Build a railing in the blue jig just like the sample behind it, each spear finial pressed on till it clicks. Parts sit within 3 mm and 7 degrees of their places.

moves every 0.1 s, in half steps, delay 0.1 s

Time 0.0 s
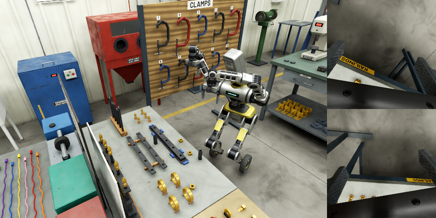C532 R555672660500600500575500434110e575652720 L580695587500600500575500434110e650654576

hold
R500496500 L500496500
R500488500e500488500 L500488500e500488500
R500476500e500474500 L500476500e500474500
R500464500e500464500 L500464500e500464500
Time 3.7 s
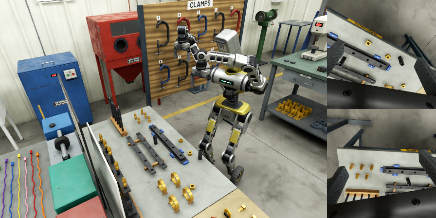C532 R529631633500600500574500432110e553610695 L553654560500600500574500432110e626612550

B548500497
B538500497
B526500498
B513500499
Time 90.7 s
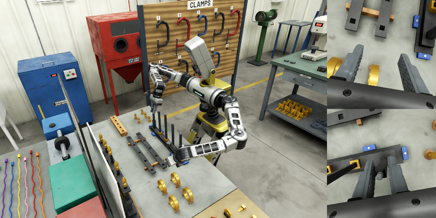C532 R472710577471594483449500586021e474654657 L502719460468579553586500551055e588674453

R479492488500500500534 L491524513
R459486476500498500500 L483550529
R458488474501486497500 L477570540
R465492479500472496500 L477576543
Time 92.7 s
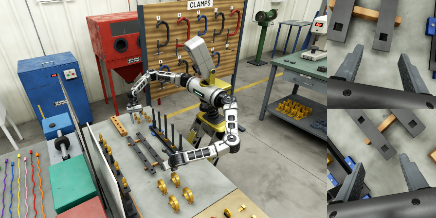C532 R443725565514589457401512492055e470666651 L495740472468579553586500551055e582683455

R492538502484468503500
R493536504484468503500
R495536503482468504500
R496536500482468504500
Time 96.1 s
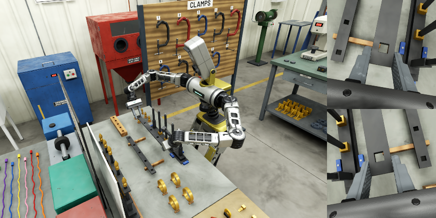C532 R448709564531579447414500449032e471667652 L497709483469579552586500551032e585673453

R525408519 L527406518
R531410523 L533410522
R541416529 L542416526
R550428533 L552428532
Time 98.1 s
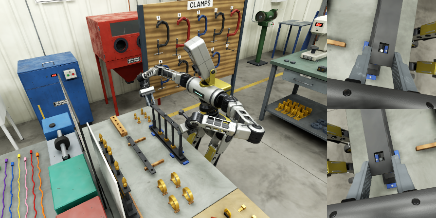C532 R472697579531579447414500449032e485664673 L520697498468579553586500551032e607665453

R501558502 L501558497
R499568503 L501568497
R499574503 L502574499
R499576503 L502576499
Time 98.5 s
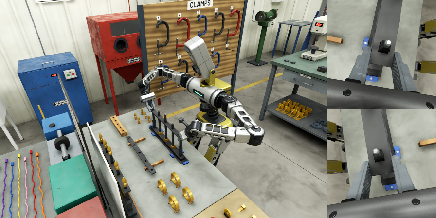C532 R472710579531579447414500449032e486666674 L520711498468579553586500551032e608669453

R501574502 L502574499
R501570502 L502570499
R499550503 L502550499
R499528503 L502528499
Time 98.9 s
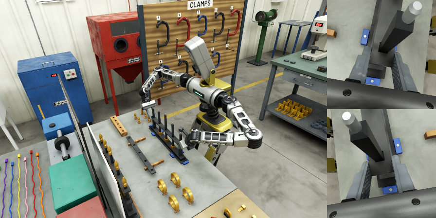C532 R472726579532579447414500449032e485669673 L520727498469579553586500551032e608674453

R501510502 L501510497
R501502502
hold
hold
R500500500500500500523 L502502499500500500523
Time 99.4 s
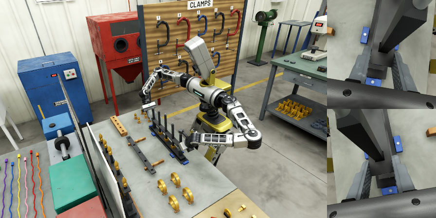C532 R472729579531579447414500449032e484670673 L520729498468579553586500551032e607675453

hold
hold
hold
hold
hold
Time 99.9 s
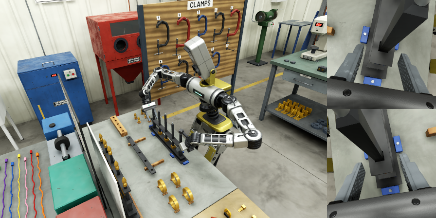C532 R472729579531579447414500449055e484670673 L520729498468579553586500551055e607675453

R488488521 L511488481499500498490
R470474539 L522476458496500497500
R445462538 L526474436486500494500
R422462523 L522480422475500486500
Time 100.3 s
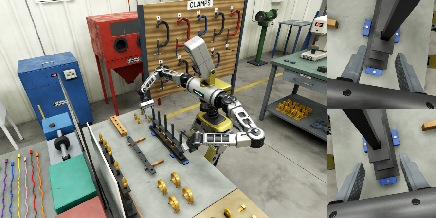C532 R467725585531579447414500449055e487669675 L524726492470581551586500551045e610674454

R404466505 L504490413469500482500
R395472491e451490446 L484500410469500482500e458486492
R394480479 L466504412468500480500e436484492
R396490469 L452504417466500481500
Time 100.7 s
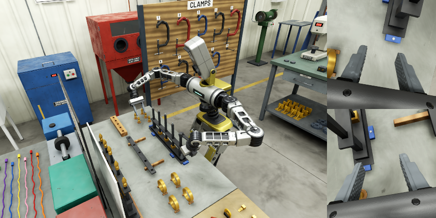C532 R446718585532578447414500449055e480668668 L524724473481593532586500551045e608670453

R396500460 L443506425466502481500
R396504457 L440506432467502483500
R411508459 L444506441470500484500
R430508467 L453506454476500487500
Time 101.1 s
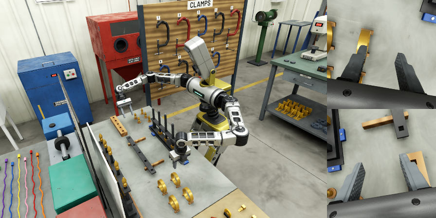C532 R424717576532578447414500449055e468668647 L512725457495600509586500550045e589668453

R460506482 L472504476486500494500
hold
hold
hold
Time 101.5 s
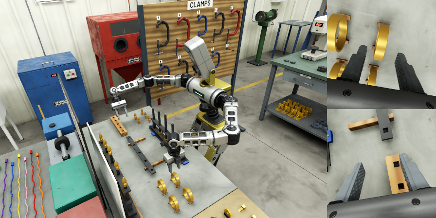C532 R417718573532578447414500449055e465670632 L507726452500600500586500551045e579668454

L498528501
L499554498
L500554500
L500540500
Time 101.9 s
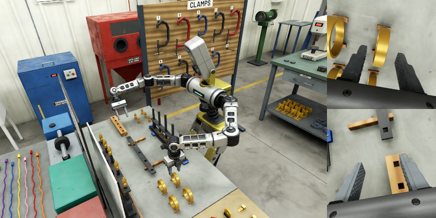C532 R417718573531579447414500449055e465670632 L507733452500600500586500551045e579670454

L500522500500498500500
hold
L500500500500500500500
hold
L500500500500500500460
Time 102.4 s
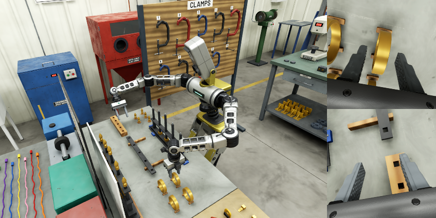C532 R417718573531579447414500449055e465670632 L507737452500600500586500551045e579672455

L500500500500500500460
L500500500500500500460
L500500500500500500483
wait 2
R486502494 L499476507
